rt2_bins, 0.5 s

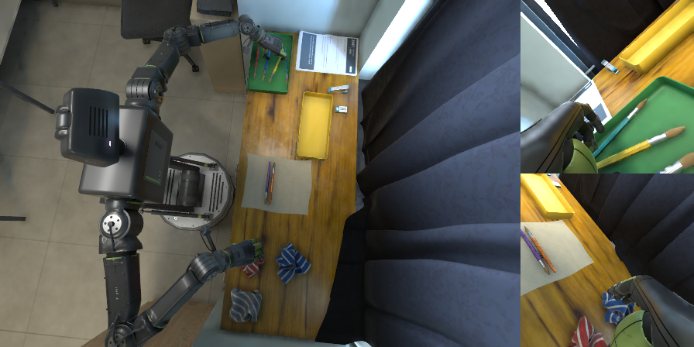R 410 -268 952, -1 0 -100, 94 34 -1, 96, tips 15 -12 123, 21 106 124, 4 106 125, -13 107 122, -28 104 102. L 478 599 802, 19 -1 -98, -97 16 -19, 36, tips 16 -11 114, 15 -80 112, 6 -44 74, -10 -40 66, -22 -39 60. Base. Camera 467 -190 1922, -2 20 -98, 100 8 0

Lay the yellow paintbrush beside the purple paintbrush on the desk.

0 128 128 128 128 128 128 0 128 128 128 128 128 128 128 128 128 128 128 128 128 128 128 130 126 121 129 143 115 188 129 122 126 129 131 126 128 128 128 128 128 128 128 128 128 128 128 128
